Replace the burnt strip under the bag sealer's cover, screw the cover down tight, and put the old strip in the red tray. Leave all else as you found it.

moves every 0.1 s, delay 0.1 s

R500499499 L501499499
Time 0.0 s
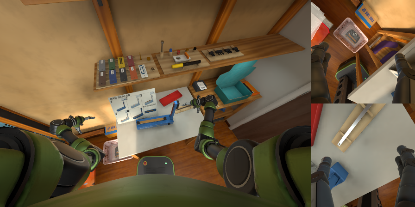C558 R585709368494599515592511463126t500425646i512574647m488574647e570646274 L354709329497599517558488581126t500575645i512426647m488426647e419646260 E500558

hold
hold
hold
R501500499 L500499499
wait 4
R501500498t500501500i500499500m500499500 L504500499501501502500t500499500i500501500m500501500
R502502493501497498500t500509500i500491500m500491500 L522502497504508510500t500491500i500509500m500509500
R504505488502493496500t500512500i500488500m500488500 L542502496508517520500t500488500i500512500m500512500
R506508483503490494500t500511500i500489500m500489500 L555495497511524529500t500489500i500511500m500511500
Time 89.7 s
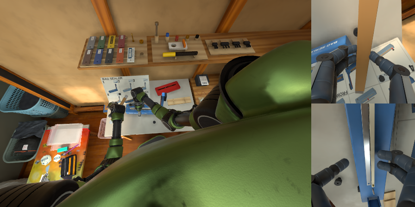C566 R467724334501599511502489599051t500465632i512534633m488533633e528647287 L419712332494597523412484544019t500519644i512482646m488482646e446650226 E473566

R500503487510501500500
R501503487510501500500
R501503487510500501500
R501502489507500501500
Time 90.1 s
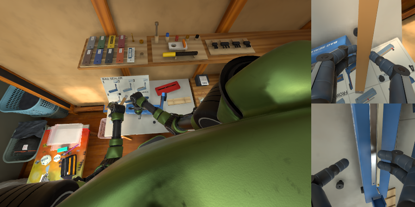C566 R467726330501597522502478597052t500465632i512534633m488534633e532648281 L419712333494597523412484544019t500519644i512482646m488482646e446650226 E473566

R500501493
R500500497502500500500
hold
hold
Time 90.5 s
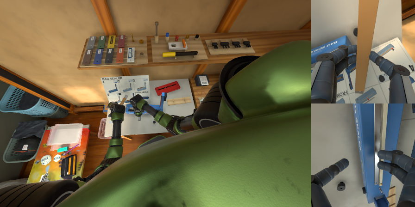C566 R467726329501597526502474597052t500465632i512534633m488534633e534649279 L419712333494597523412484544019t500519644i512482646m488482646e446650226 E473566

hold
R501499499
hold
R502499499
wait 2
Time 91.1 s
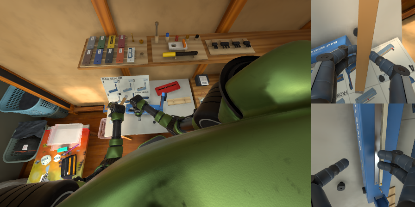C566 R467726329501597526502474597052t500465632i512534633m488534633e534649279 L419712333494597523412484544019t500519644i512482646m488482646e446650226 E473566

hold
R500504501
R500509502
R500512502
R500511501
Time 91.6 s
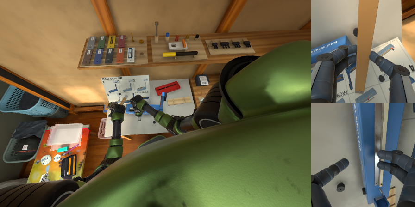C566 R467728329501597526502474597052t500465632i512534633m488534633e533649280 L419712333494597523412484544019t500519644i512482646m488482646e446650226 E473566

R500509500
R500506499
hold
R500501499
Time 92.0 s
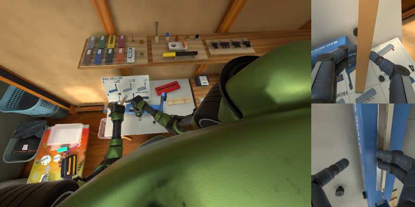C566 R467731329501597526502474597052t500465632i512534633m488534633e532648280 L419712333494597523412484544019t500519644i512482646m488482646e446650226 E473566

hold
hold
R500500497
R500500494
R500500492
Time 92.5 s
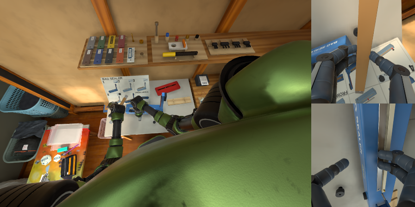C566 R467731329501596526502474596052t500465632i512534633m488534633e533648280 L419712333494597523412484544019t500519644i512482646m488482646e446650226 E473566

R501500491
R501500491
R501500491
R500500491
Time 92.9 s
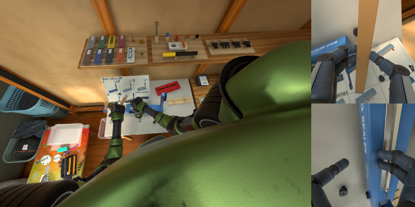C566 R467731326501597526502474596052t500465632i512534633m488534633e534649279 L419712333494597523412484544019t500519644i512482646m488482646e446650226 E473566

R500499492
R500499494
hold
hold
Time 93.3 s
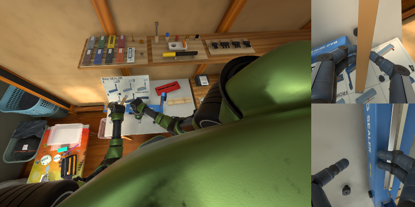C566 R467731324501597526502474596052t500465632i512534633m488534633e534649278 L419712333494597523412484544019t500519644i512482646m488482646e446650226 E473566

Lt500471486
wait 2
R501497499t500492510i500508511m500508511
R501495499t500484513i500512512m500512512
R501494499t500480511i500524511m500524511
R501496499t500478505i500528505m500527505
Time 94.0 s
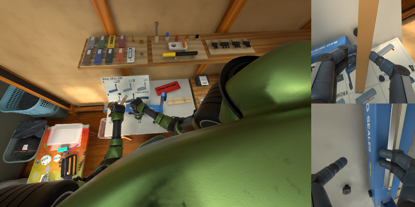C566 R467730324501596526502474596073t500454643i512543643m488544643e535649278 L419712333494597523412484544019t500519644i512482646m488482646e446650227 E473566

R500495499t500478503i500532501m500528502
R500495502t500485501i500532497m500530498
R500494505t500489499i500532493m500531494
R501495505i500532489m500514496
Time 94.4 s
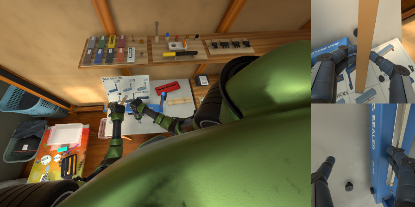C566 R467728323501597526502474597118t500430646i512556652m488572647e536649278 L419712333494597524412484544019t500519644i512482646m488482646e446650228 E473566

R501495503499501500500t500496499i500533487m500499500
R501496499497501500500i500510495m500494502
R501495496i500493503m500494502
R501495495497500500500i500489505
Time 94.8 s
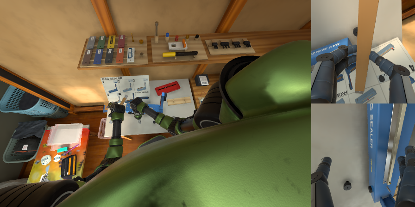C566 R467727323501597525503475597126t500425645i512585642m488576646e535649277 L419712332494597523412484544019t500519644i512482646m488482646e446650226 E473566

R501496495497500500500i500491503
R500496496497500501500i500495502
R500497496497500501500
R500498496497500500500
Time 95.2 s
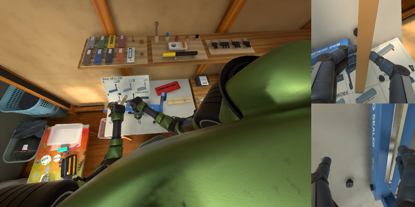C566 R467725322500598521503479598126t500425645i512575646m488575647e535649278 L419712333494597523412484544019t500519644i512482646m488482646e446650227 E473566

R500498496496500500500
R500498496496500500500
R501498496496500500500
R501498496497500500500
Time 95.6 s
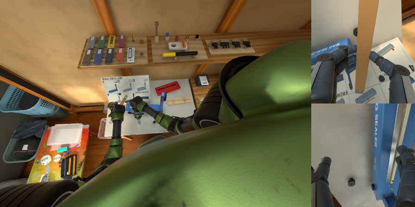C566 R467725321500599517503483598126t500425645i512574647m488575647e535649278 L419712333494597523412484544019t500519644i512482646m488482646e446650226 E473566

R501498496497500500500
R500498496496500500500
R500498496496500500500
R500498496496500500500
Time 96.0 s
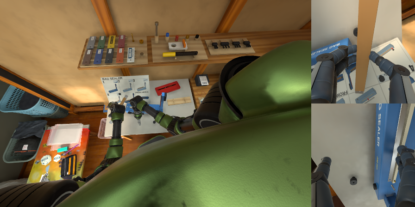C566 R467725320500599513503487599126t500425645i512574647m488575647e534649279 L419712333494597523412484544019t500519644i512482646m488482646e446650226 E473566

hold
hold
hold
hold
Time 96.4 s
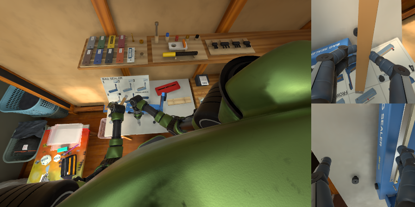C566 R467724319501599510503490599126t500425645i512574647m488575647e534649279 L419712333494597523412484544019t500519644i512482646m488482646e446650226 E473566

R500502502501501501500
R499505504501502501500
R499506505
R499506504500502500500
R500506502
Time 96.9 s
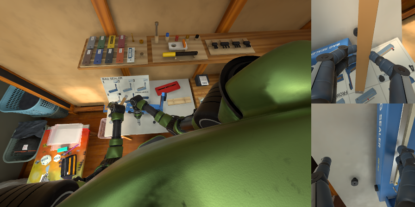C566 R466726320500599511505489599126t500425645i512574647m488575647e533649280 L419712333494597523412484544019t500519644i512482646m488482646e446650226 E473566

R501505501
R501504500
R501502499
R500500498
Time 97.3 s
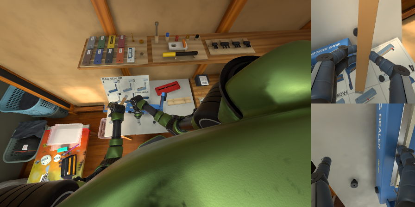C566 R466728321500599510506490599126t500425645i512574647m488574647e533648280 L419712333494597523412484544019t500519644i512482646m488482646e446650226 E473566

R500499496
R500499494
R500500492
R500500491
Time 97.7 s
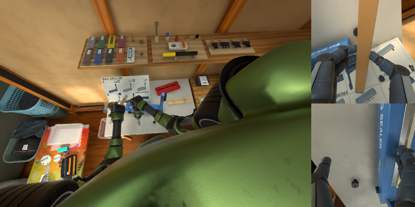C566 R466728319500599511506489599126t500425645i512574647m488574647e533649279 L419712333494597523412484544019t500519644i512482646m488482646e446650226 E473566

R501500491
R501499491
R500499492
R500499493
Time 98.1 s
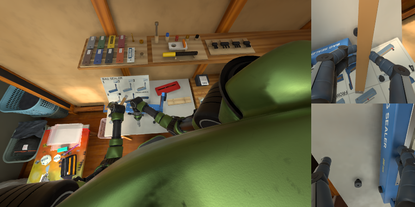C566 R466728317500599511506489599126t500425645i512574647m488574647e534649278 L419712333494597523412484544019t500519644i512482646m488482646e446650226 E473566

R500500494
hold
hold
hold
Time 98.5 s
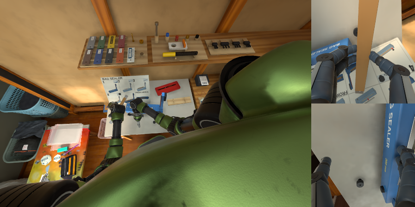C566 R466728315500599511506489599126t500425645i512574647m488574647e535649278 L419712333494597523412484544019t500519644i512482646m488482646e446650226 E473566

hold
R500496502
R500493505
R500493510
R501496513
R501500513
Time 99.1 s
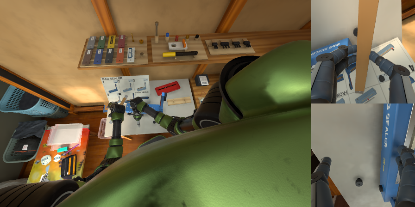C566 R466726317500599511506490599126t500425645i512574647m488574647e534649279 L419712333494597523412484544019t500519644i512482646m488482646e446650226 E473566

R501503510
R500505505
R500505502
R501504500
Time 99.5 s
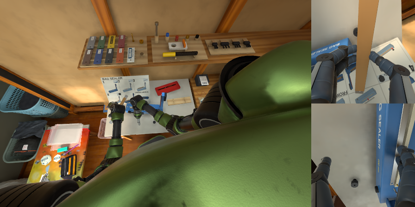C566 R466727321500599510506490599126t500425645i512574647m488574647e532648280 L419712333494597523412484544019t500519644i512482646m488482646e446650226 E473566

hold
hold
hold
hold
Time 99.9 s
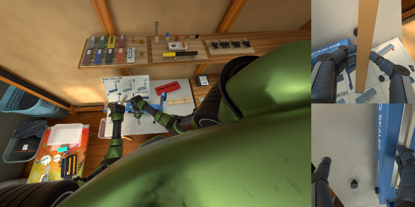C566 R466728321500599511505489599126t500425645i512574647m488574647e532648280 L419712333494597523412484544019t500519644i512482646m488482646e446650226 E473566

R500501499
R500501497
R500501496m500499500
R500500494i500499500 Li500524490m500526488
R500500492i500498500
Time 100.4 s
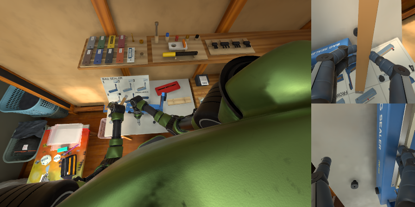C566 R466728320500599511506489599126t500425645i512575646m488575646e533649280 L419712333494597523412484544019t500519644i512482646m488482646e446650226 E473566

R500500491
R501500490
R501500491i500498501m500498501
R501500492
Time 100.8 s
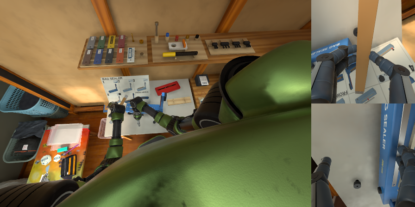C566 R466728317500599511506489599126t500425645i512575646m488575646e534649279 L419712333494597523412484544020t500519644i512482646m488482646e446650226 E473566

R500500493
R500500494m500497501
hold
hold
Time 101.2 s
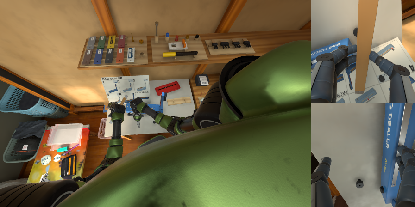C566 R466728316500599511506489599126t500425645i512575646m488574646e534649278 L419712333494597523412484544020t500519644i512482646m488482646e446650226 E473566

Ri500497501m500497501
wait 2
Ri500498501
R501497499t500509500i500490500m500490500
R501491499t500513500i500487500m500487500
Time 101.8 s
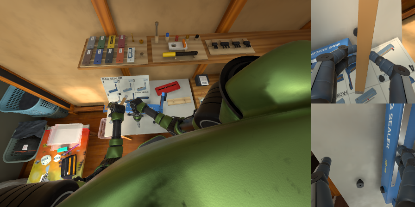C566 R466728315500599511506489599126t500426646i512572647m488572647e535649278 L419712333494597523412484544020t500519644i512482646m488482646e446650226 E473566

R501484501t500512500i500488500m500488500
R501478503499500500500t500511500i500489500m500489500
R501478508t500512500i500488500m500488500
R501484512498500500500t500512500i500488500m500488500
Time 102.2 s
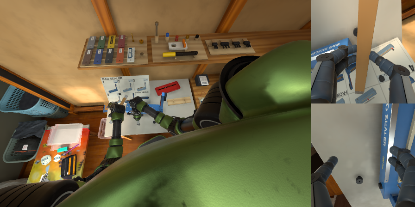C566 R466722317500599510506490599096t500442646i512556647m488555647e535649278 L419712333494597523412484544020t500519644i512482646m488482646e446650226 E473566

R501491516497500500500t500511500i500489500m500488500
R501496517497500500500t500511495i500488494m500488494
R501498518497500500500t500512491i500488490m500488490
R502499517497500500500t500513486i500487485m500487485
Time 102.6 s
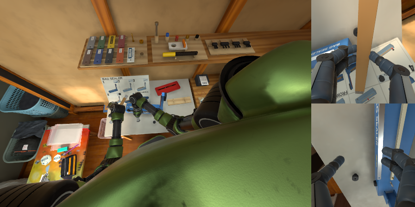C566 R466720322500600507505493600065t500457642i512539642m488539642e532648281 L419712333494597523412484544020t500519644i512482646m488482646e446650226 E473566

R502499517497500500500t500512488i500489489m500489489
R502499517497500500500t500511492i500490493m500490493
R502500517t500511497i500490498m500490498
R501499517497500500500t500509499i500488499m500488499
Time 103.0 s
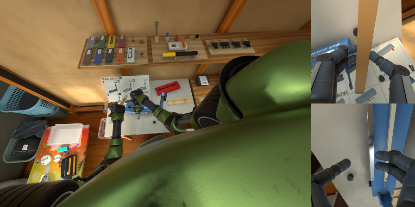C566 R467720328500600503506497600038t500472630i512527631m488526631e529647285 L419712333494597523412484544020t500519644i512482646m488482646e446650226 E473566

R501500517t500510500i500491500m500492500
R501499518497500500500t500503498i500498499m500498499
R502500514t500503500i500497500m500497500
Rt500501500i500499500m500499500
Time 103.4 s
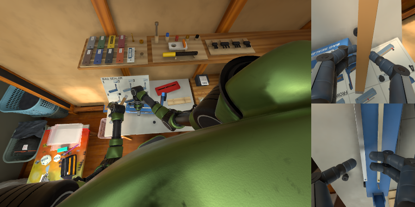C566 R467720334500600500505500600023t500479629i512519630m488519630e526646290 L419712332494597523412484544020t500519644i512482646m488482646e446650226 E473566

Rt500504499i500496499m500497499
Rt500502500i500499500m500499500
Rt500503499i500498500m500498500
Rt500502501i500498501m500498501
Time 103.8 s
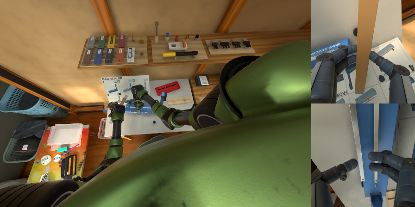C566 R467720335500600499505501600017t500482629i512517630m488517630e526646291 L419712332494597523412484544020t500519644i512482646m488482646e446650226 E473566

R500499500t500502500i500499500m500499500
Rt500501501i500499500m500499500
Rm500499500
hold
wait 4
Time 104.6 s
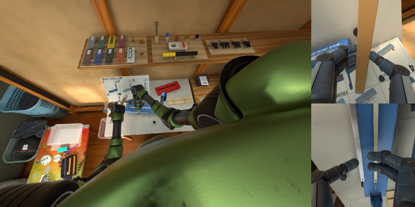C566 R467720335500600500505500600014t500484630i512515630m488515631e526645291 L419712332494597523412484544020t500519644i512482646m488482646e446650226 E473566

R500501499
R500503499
R500506499
R501507499
R501507499
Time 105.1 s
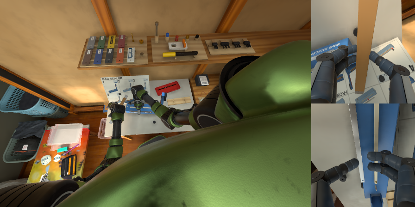C566 R467722335500600499505501600014t500484630i512515630m488515631e526645291 L419712332494597523412484544020t500519644i512482646m488482646e446650226 E473566

hold
hold
hold
hold
R501504496504500500500
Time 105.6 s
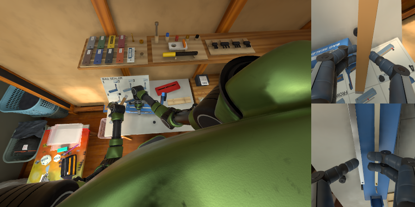C566 R467723335500600500505500600014t500484630i512515630m488515631e525645291 L419712332494597523412484544020t500519644i512482646m488482646e446650226 E473566

R500508494508500499500
R500511492510500499500
R500510493509500500500
R501511495506500500500
